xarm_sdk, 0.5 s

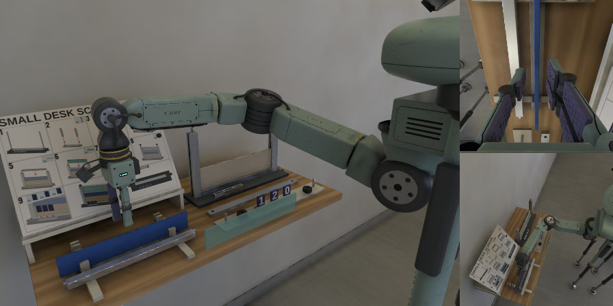R 650 448 912, 0 0 -100, 100 0 0, 29. Base. Camera -51 633 1310, 77 -54 -34, -59 -81 -3
arm.set_servo_cartesian([650.2, 447.8, 912.4, 179.9, -0.1, 90.0])
arm.set_gripper_position(204)
base.move(0.0, 0.0, 0.0)

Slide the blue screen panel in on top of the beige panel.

arm.set_servo_cartesian([651.7, 445.9, 860.6, 179.9, -0.1, 90.0])
arm.set_gripper_position(153)
base.move(0.1, 0.1, 0.0)
